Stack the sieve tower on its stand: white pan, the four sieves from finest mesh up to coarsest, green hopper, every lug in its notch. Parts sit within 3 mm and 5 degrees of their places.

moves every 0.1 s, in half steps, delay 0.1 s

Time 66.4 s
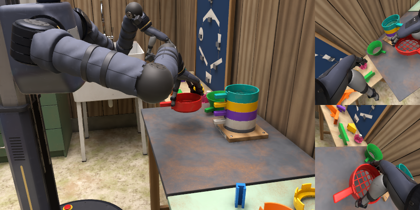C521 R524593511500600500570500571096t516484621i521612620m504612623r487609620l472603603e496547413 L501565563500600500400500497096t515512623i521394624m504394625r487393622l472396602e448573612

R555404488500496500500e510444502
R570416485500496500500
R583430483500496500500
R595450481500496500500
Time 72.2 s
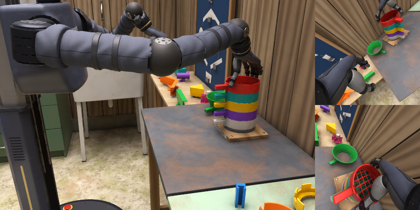C521 R573577501497600502566501575096t515474615i521620615m504621616r487621613l472617592e502536428 L501565563500600500400500497054t515486624i524418625m506417625r490460565l479461559e442557623

R498488500 L509508494i500498500
R495474495t500499500 L519516487502502500500
R486458479500504500500 L533530478504510501500t500503500
R471452462500508500500 L544540470508518500500
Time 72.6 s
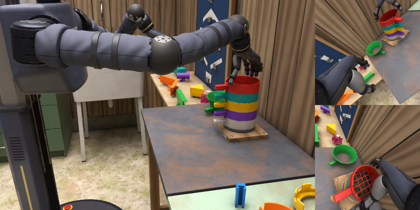C521 R572573501497600502566501575096t515474615i521620615m504621616r487621613l472617592e502535427 L504568561500600501400500499058t515490624i524416625m507416625r490460566l478461560e444559622

R454458440500514500500 L543540467513526498500
R441468426498520500500 L538536471517532497500
R436478419498526500500e465484398 L535532474517532495500
R434482418500530500500 L531530475515532495500
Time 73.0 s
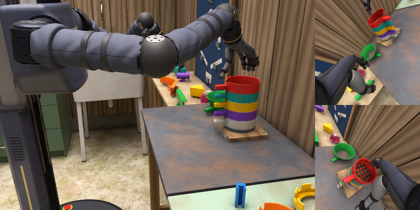C521 R562564487498600502575500566096t515473615i521620615m504621616r487621613l472617592e498532411 L513576555502599511402499519059t515490624i524416625m507416625r490460566l478461560e450564617

R434486420500534500500 L529528477515532495500
R436488421498536500500 L528528479515534495500
R436490419498536502500 L528528481514534492500
R434490418498534502500 L526528481514532492500
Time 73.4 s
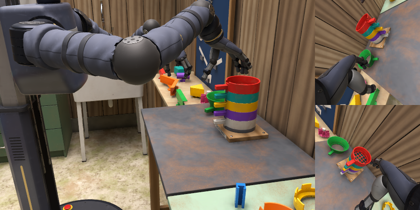C521 R548562470500600502589500545096t515473615i521620615m504621616r487621613l472617592e488530392 L520582551509597521409499542059t515490624i524416625m507416625r490460566l478461560e453566613

R434490418498534500500 L526528481514532490500
R436492419498532500500 L528528481512532490500
R436494419498528502500 L526530481512532490500
R436494419498524502500 L528530479512532488500
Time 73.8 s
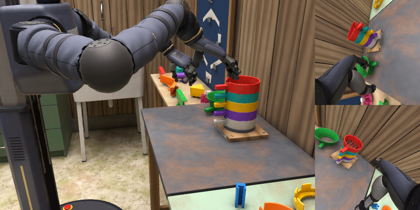C521 R534560453501600501597499523096t515473615i521620615m504621616r487621613l472617592e476529377 L526588547521594527422500562059t515490624i524416625m507416625r490460566l478461560e455568612

R436494421500518502500e419488442 L531532477510534488500
R439496423500510502500 L533536476510534488500
R448496433 L539542475509532487500
R459496447 L546546474507528487500
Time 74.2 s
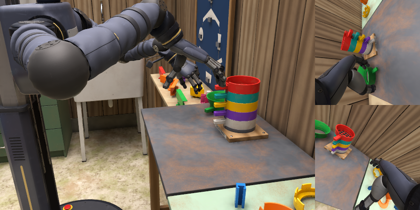C521 R519558435501600500599499512096t515473615i521620615m504621616r487621613l472617592e455527363 L535597541538588527442500581059t515490624i524416625m507416625r490460566l478461560e456570609

R474498467 L546546474503516493500
R485500481 L541542477
R493500493 L532530484
L518518491
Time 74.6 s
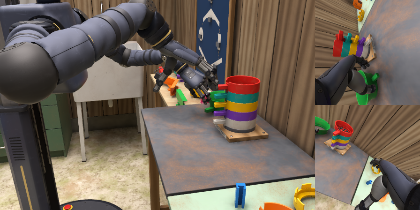C521 R515558430500600500599500512096t515473615i521620615m504621616r487621613l472617592e448527360 L543605536542587526448500585059t515490624i524416625m507416625r490460566l478461560e459573604

L507506497
hold
R500500500 L500500500
L500500500
L500502500t500495500i500505500m500505500
L504508503t500494500i500507500m500507500
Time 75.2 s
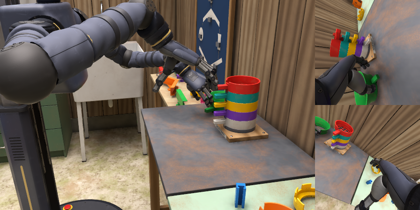C521 R515558430500600500599500512096t515473615i521620615m504621616r487621613l472617592e448527360 L545606536543587526448500585059t515490624i524416625m507416625r490460566l478461560e460574602

L509516506t501487499m499506499r500500498l501500499
L514530511t500497500m500503500r500500499
L520540512t500497500i500505500m500504500
L520542512t500491499i500506499m500505499
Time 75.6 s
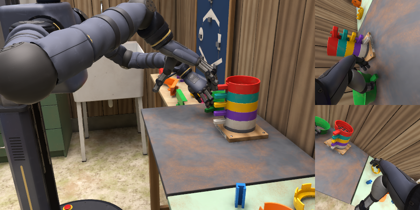C521 R515558430500600500599500512096t515473615i521620615m504621616r487621613l472617592e448527360 L547610537543587526448500585043t516481624i524422625m506423625r490460565l479461559e460575602

L517536509t502473493i499514497m499513496r500499498l500500498
L511524506t500494499i500504499m500504499r500499500l500500501
L505512505t499509502i500497501m500497502r500500501l500500501
L502506502t498517504i501493502
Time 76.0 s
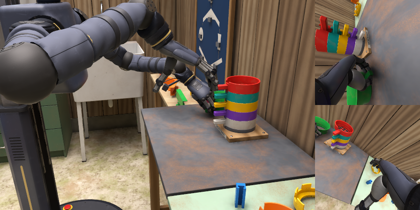C521 R515558430500600500599500512096t515473615i521620615m504621616r487621613l472617592e448527360 L550617539542587526448500585016t516465621i523433624m506433623r490459564l479461558e460577601

L502502502t499509501
Lt500503500i500499500
hold
hold
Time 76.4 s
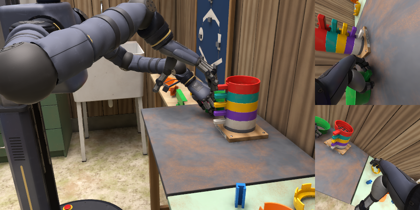C521 R515558430500600500599500512096t515473615i521620615m504621616r487621613l472617592e448527360 L551618539542587526448500585038t515480624i524427625m506427625r490460566l479461560e460577600

Lt500499500m500501500
L503498496500496500500t500495500i500504500m500505500
L505498493500492500500t500495500
L503500493500492500500t500495500i500504500m500505500
Lt500496500i500504500m500505500
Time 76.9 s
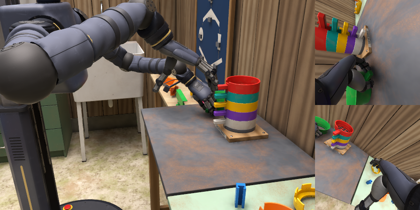C521 R515558430500600500599500512096t515473615i521620615m504621616r487621613l472617592e448527360 L552618539541587527445500583030t515476624i524430625m506431626r490460566l479461560e460577599

L500500500t500496500i500504500m500505500
Lt500496500i500504500m500506500
Lt500496500i500504500m500506500
Lt500496500i500504500m500506500
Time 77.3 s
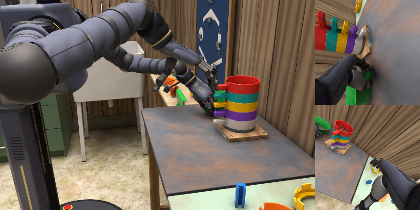C521 R515558430500600500599500512096t515473615i521620615m504621616r487621613l472617592e448527360 L552618539541587528444500583020t515471624i524435625m506438626r490460566l479461560e460578599

Lt500496500i500504500m500501499
Lt500501500i500505500m500500499
Li500505500
Lt500496499i500501500m500502499
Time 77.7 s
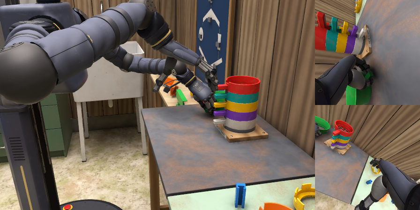C521 R515558430500600500599500512096t515473615i521620615m504621616r487621613l472617592e448527360 L552618539541587528444500583017t515471625i524440626m506439625r490460566l479461560e460578599

Lt502482495i499504498m500507497r500500498l500500498
Lt503471490i498509496m499512495r500500497
Lt504468487i498514494m499515493r500500497l501500497
Lt503470487r500500497
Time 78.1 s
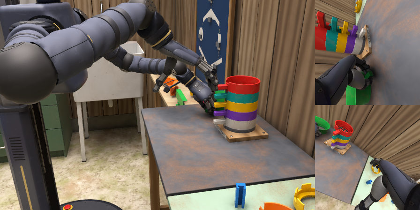C521 R515558430500600500599500512096t515473615i521620615m504621616r487621613l472617592e448527360 L552618539541587528444500583012t515467624i523440625m506440625r490460564l479461558e460578599

Li497515494r500500497l501499497
Lm499515493l501501498
hold
Li498515494
hold
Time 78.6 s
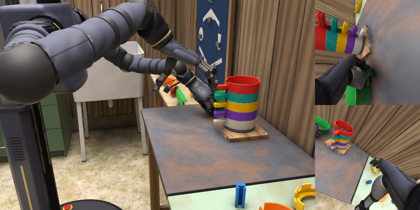C521 R515558430500600500599500512096t515473615i521620615m504621616r487621613l472617592e448527360 L552618539541587528444500583012t515467624i523440625m505440625r490460560l480462555e460578599

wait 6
L500490500
L500476500
L500454500500502500500
L498436500502504498500
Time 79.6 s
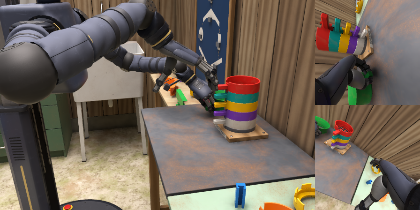C521 R515558430500600500599500512096t515473615i521620615m504621616r487621613l472617592e448527360 L552615539541587528444500583012t515467624i523440625m505440625r490460560l480462555e461577599

L498416498502508498500
L499402496500512498500
L500394492501516496500
L498394487503518494500
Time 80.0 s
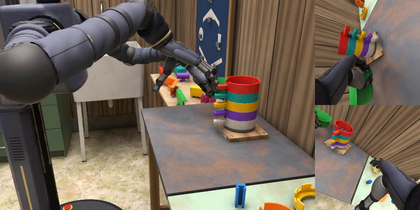C521 R515558430500600500599500512096t515473615i521620615m504621616r487621613l472617592e448527360 L551594537545586525451500587012t515467624i523440625m505440625r490460560l480462555e466569602

L499396484503520494500
L500398478503522496500
L500402467503522496500
L500406459501522494500
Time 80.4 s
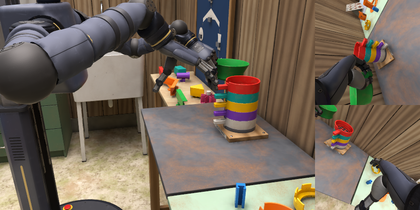C521 R515558430500600500599500512096t515473615i521620615m504621616r487621613l472617592e448527360 L552574533551584520464500593012t515467624i523440625m505440625r490460560l480462555e471562603

L498414445501520494500
L499426431501520496500
L500450414501518496500
L502476407501514496500
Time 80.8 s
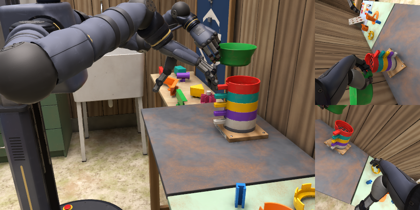C521 R515558430500600500599500512096t515473615i521620615m504621616r487621613l472617592e448527360 L552557520556582512478500598012t515467624i523440625m505440625r490460560l480462555e480554596

L501504409501508496500
L499522418501504496500
L500532437500502498500
L500532455
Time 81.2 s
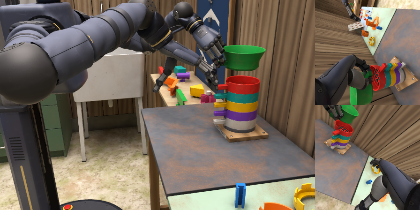C521 R515558429500600500599500512096t515473615i521620615m504621616r487621613l472617592e448527360 L552559501558581510484500599012t515467624i523440625m505440625r490460560l480462555e488554583

L499526473
L498518487
L498508498
hold
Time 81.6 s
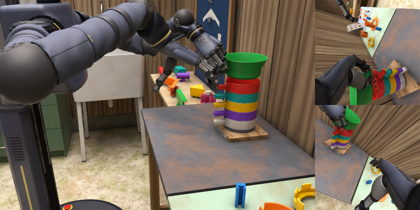C521 R515558430500600500599500512096t515473615i521620615m504621616r487621613l472617592e448527360 L552564496558581510484500599012t515467624i523440625m505440625r490460560l480462555e489556579

hold
hold
L500500500
L500504498498502500500
L500508498498502502500
